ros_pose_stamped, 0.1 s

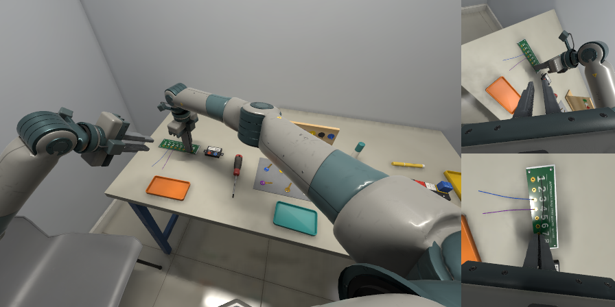R 784 -64 825, 0 0 -100, 66 -75 0, 3. L 649 69 1015, 51 -51 -69, 29 -66 70, 20. Camera 133 -26 1442, 65 -24 -72, -34 -94 0
right_pose: {position: {x: 0.7837, y: -0.0645, z: 0.8252}, orientation: {x: 0.935, y: 0.354, z: 0.001, w: 0.001}}
right_gripper: {position: 0.0028}
left_pose: {position: {x: 0.6490, y: 0.0688, z: 1.0149}, orientation: {x: 0.889, y: 0.238, z: 0.194, w: 0.339}}
left_gripper: {position: 0.0200}

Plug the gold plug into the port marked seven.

right_pose: {position: {x: 0.7830, y: -0.0648, z: 0.8214}, orientation: {x: 0.935, y: 0.354, z: 0.001, w: 0.001}}
right_gripper: {position: 0.0000}
left_pose: {position: {x: 0.6491, y: 0.0686, z: 1.0149}, orientation: {x: 0.889, y: 0.238, z: 0.194, w: 0.339}}
